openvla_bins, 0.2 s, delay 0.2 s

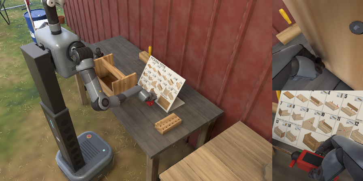R 93 66 1742, -22 44 87, 81 -41 41, 35, tips 17 19 124, 26 70 124, 6 71 124, -15 71 120. L -264 -210 2113, 5 89 45, -98 13 -15, 0, tips 37 -65 101, 25 -45 64, 6 -41 65, -13 -38 59. Base. Camera 2048, -1 -76 -66

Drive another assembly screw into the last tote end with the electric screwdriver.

130 126 129 127 126 126 53 128 128 128 129 129 129 128 128 128 127 128 129 128 128 128 128 128 128 2 128 128 128 128 128 128 128 128 128 128 128 128 128 128 128
